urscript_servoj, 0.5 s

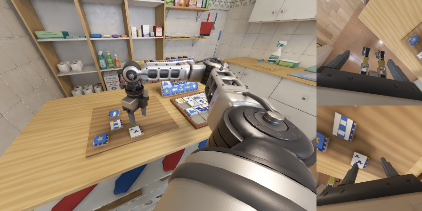R joints 93 69 -90 117 -87 93 39, 383 -293 66, -1 0 -100, 16 -99 0, 66. L joints 128 39 -98 104 -58 99 -114, 377 145 246, 0 0 -100, 0 -100 0, 110. Torso joints 379. Base. Head -52 36. Camera 94 -69 389, 50 -64 -58, -78 -62 0
servoj([1.6289, 1.2011, -1.5642, 2.0357, -1.5223, 1.6209, 0.6788]) # right
rq_move(102) # right
servoj([2.2298, 0.6853, -1.7036, 1.8194, -1.0088, 1.7253, -1.9968]) # left
rq_move(0) # left
set_torso([0.379])
set_base([0.000, 0.000, 0.0000])
set_head([-0.9024, 0.6212])

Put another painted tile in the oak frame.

servoj([1.5749, 0.7413, -1.5531, 1.8087, -1.5637, 1.5907, 0.2494]) # right
servoj([2.2299, 0.6848, -1.7031, 1.8187, -1.0077, 1.7258, -1.9964]) # left
